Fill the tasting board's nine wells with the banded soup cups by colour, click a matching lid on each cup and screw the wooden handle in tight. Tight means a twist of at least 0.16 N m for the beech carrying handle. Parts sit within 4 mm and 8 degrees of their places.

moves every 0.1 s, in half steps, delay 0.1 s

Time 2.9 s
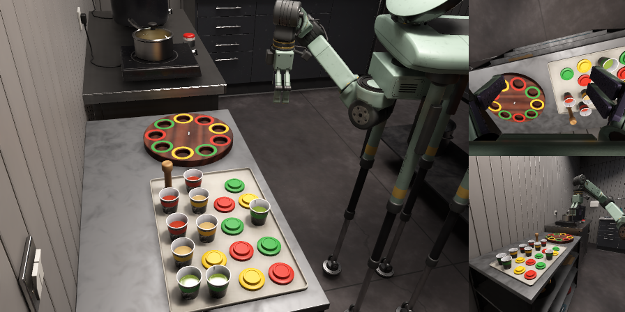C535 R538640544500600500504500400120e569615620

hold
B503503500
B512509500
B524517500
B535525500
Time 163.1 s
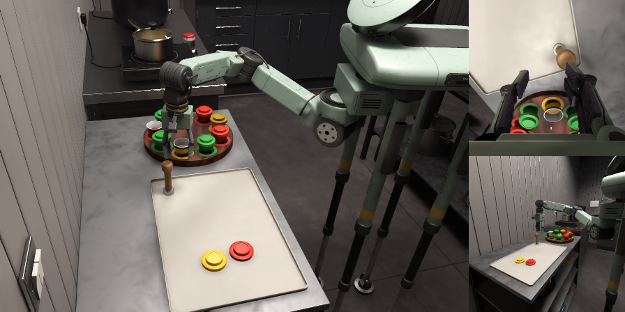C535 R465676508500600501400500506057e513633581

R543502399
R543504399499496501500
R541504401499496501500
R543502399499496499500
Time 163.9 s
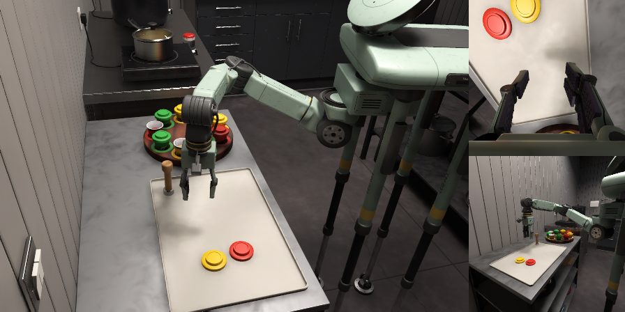C535 R484677463500600500400500501057e504630550

R538542409500496500500
R532560423499496501500
R526572440497496500500
R517578459497496500500
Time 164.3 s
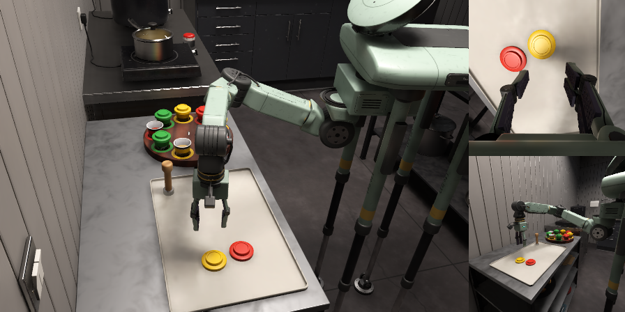C535 R492686443500600501400500498057e502633532

R506570478
R503552492
R501530499500498500500
hold
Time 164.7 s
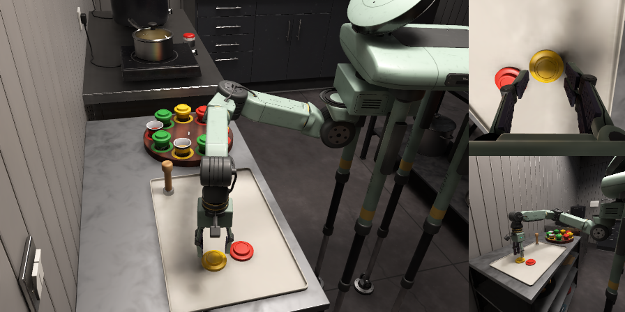C535 R494700437500600500400500496057e500640527

hold
hold
hold
R500510500
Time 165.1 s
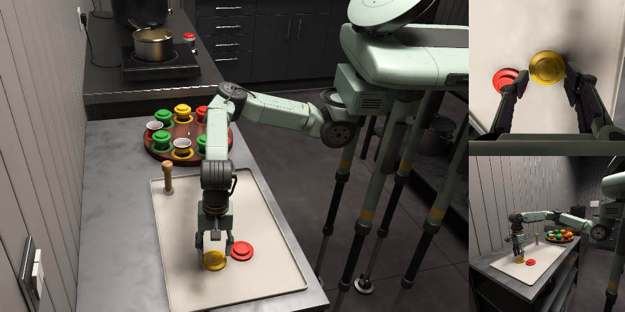C535 R495702437500600500400500495057e500641527

R500518500
R500522500
R499520501
R500514500
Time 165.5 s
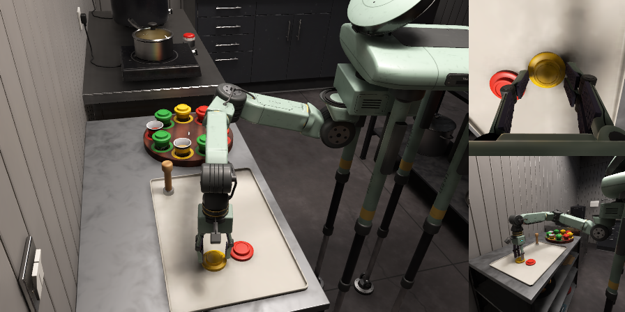C535 R495705437500600500400500495057e500642527

hold
R500500500
R500498500500500500482
hold
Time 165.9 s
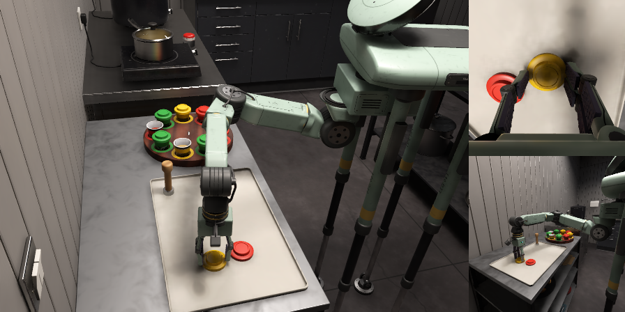C535 R495707437500600500400500495057e500643527

R500500500
hold
hold
hold
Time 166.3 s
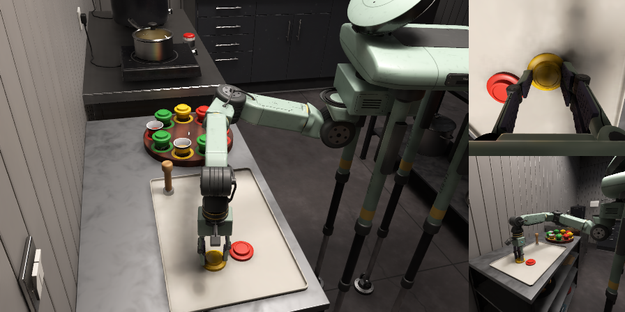C535 R495707437500600500400500495045e500643527

R500498500
R500488500
R499470501
R497444511
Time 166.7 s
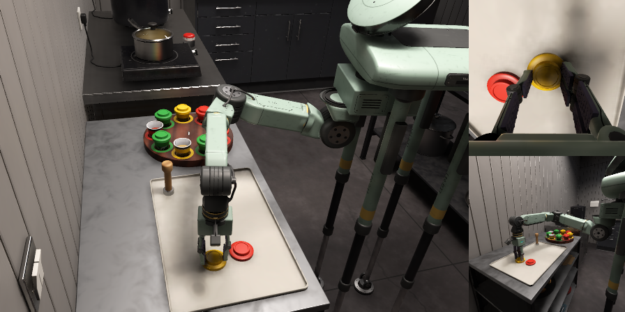C535 R495706437500600500400500495045e500642527

R494422522
R489414541
R483420557500498500500
R476434577
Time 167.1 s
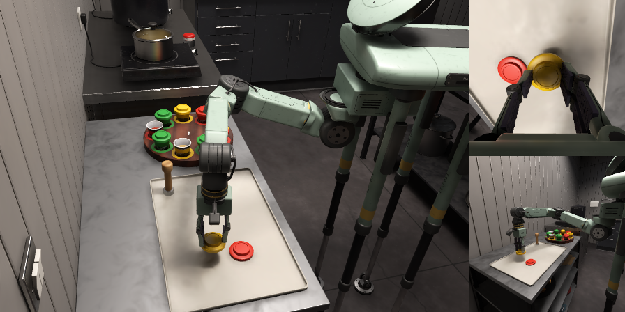C535 R493691442500600500400500495045e501635532

R475450590501498499500
R473468597
R470480602501498499500
R470488605500498500500
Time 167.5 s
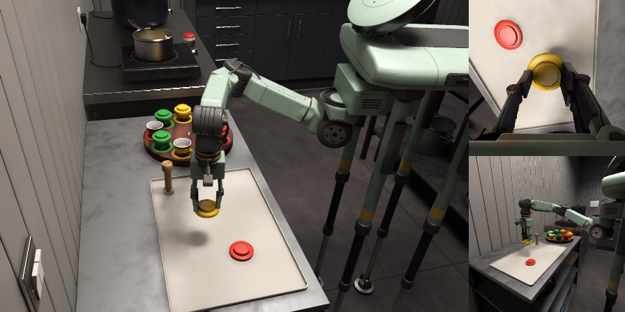C535 R488679461500600500400500494045e504630549

R470490605500498500500
R468490604501498499500
R470490602501498499500
R470490605
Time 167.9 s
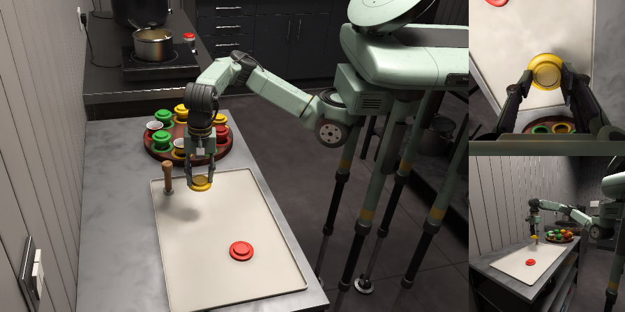C535 R481676484500600499400500492045e508631569

R471490604503498500500
R468490607503496500500
R467490605
R468490604
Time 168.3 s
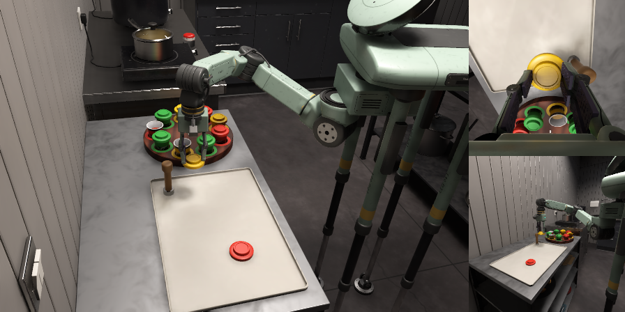C535 R475674507500600500400500490045e516633585

R471490604500498500500
R470496605
R470502602e541494541
R470516600503498500500e541494538
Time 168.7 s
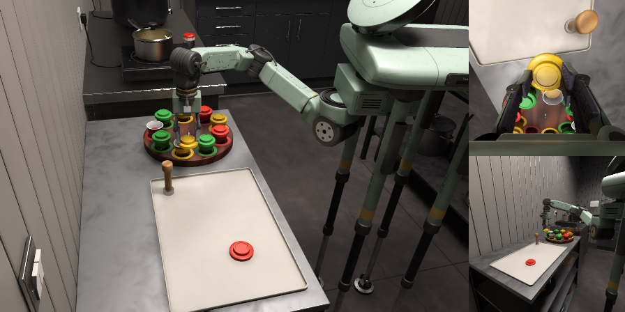C535 R468672530500600499401500489045e524636597

R473530594e533512535
R478552576500498500500e522530532
R483562552
R492554527
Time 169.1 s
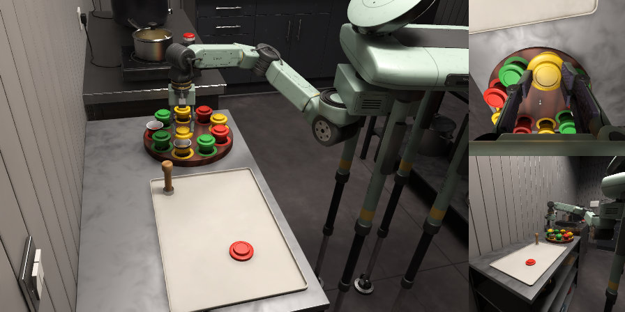C535 R462679550500600500401500488045e531638605

R500536508501498501500
R500518503
hold
hold
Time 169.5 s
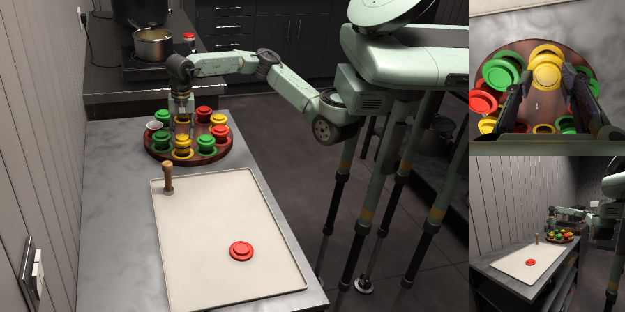C535 R461687554500600500401500487045e532643607

R501500499
hold
R500506500
R501510499
R501512499
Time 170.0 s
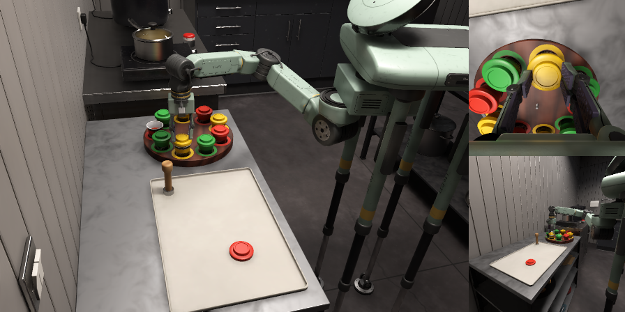C535 R461688554500600500401500487045e532643607

R500510500
R499510501
R500512500
R500512500
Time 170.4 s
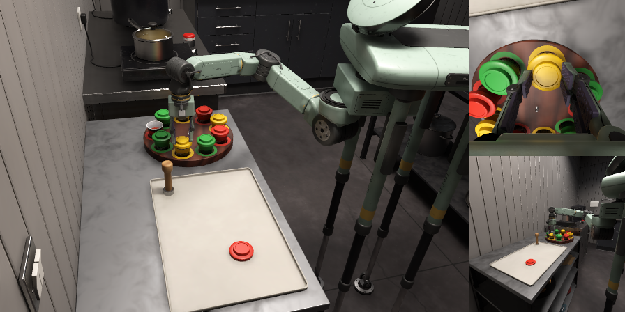C535 R462690554500600500401500487045e532644608

R500516500
R500520500
R500524500
R500526500
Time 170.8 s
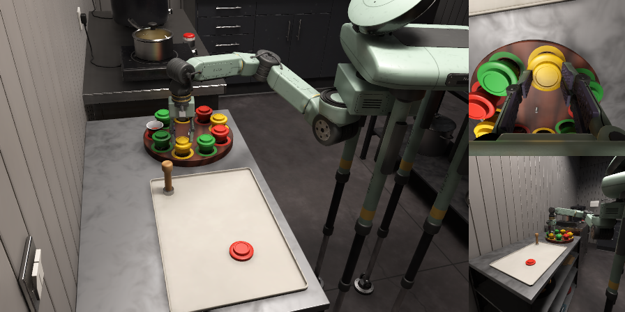C535 R462691554499600500401499487045e533644608

R499530499
R497502500
hold
R500504500
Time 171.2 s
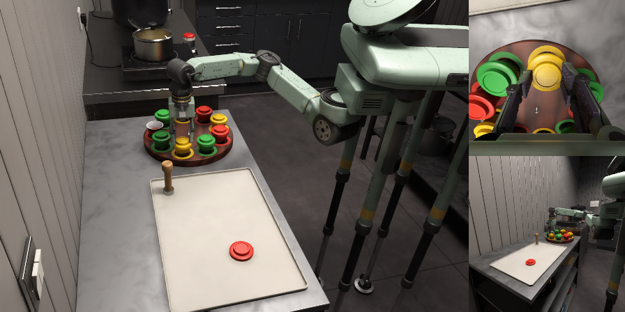C535 R462691554500600500401500487045e532644608

hold
hold
hold
R500500500500500500500
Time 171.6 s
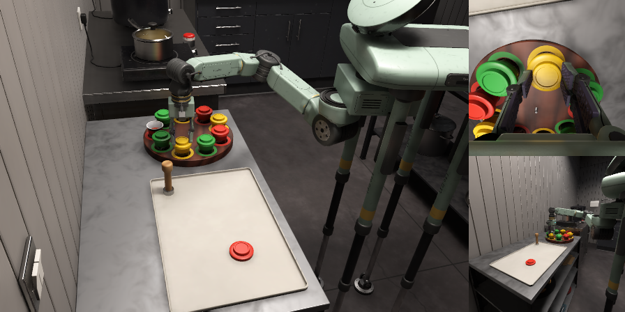C535 R461691554499600500401499487045e533644608

hold
hold
hold
hold
R500500500500500500512
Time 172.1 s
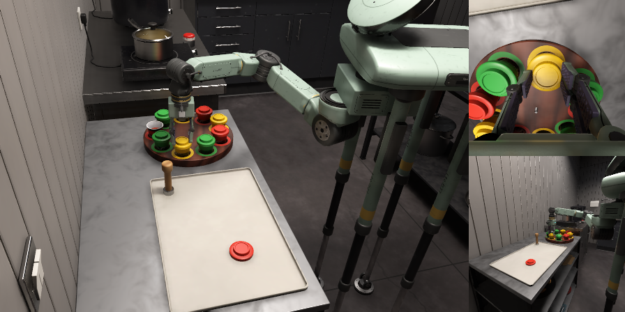C535 R461691554499600500401499487045e533644608

hold
hold
hold
hold
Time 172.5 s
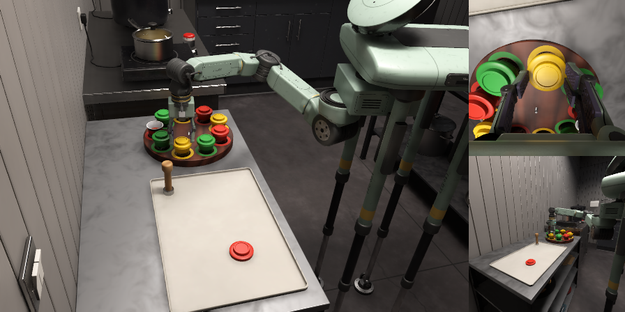C535 R461691554499600500401499487057e533644608

hold
R500494500
R503482497
R510470482
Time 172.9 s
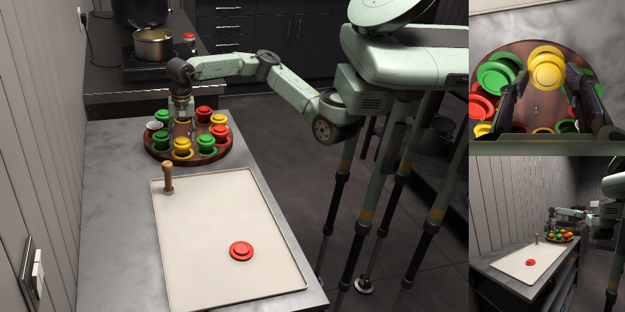C535 R461690554499600500401499487057e533644608

R521462458499498499500
R532468432500496497500
R541484412501494499500
R547498401500494500500
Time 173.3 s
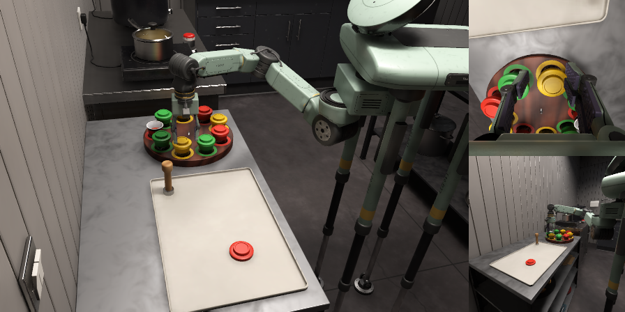C535 R467683542500600500401500485057e531640605

R548508402500494500500
R550516398500492500500
R550520398499492499500
R547518401499494499500
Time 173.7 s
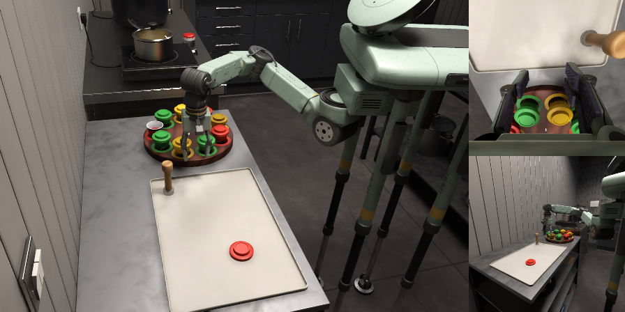C535 R477685520500600501402500479057e524637598

R548518400499494499500
R548518400497492500500
R548518400499492501500
R547518401500494500500
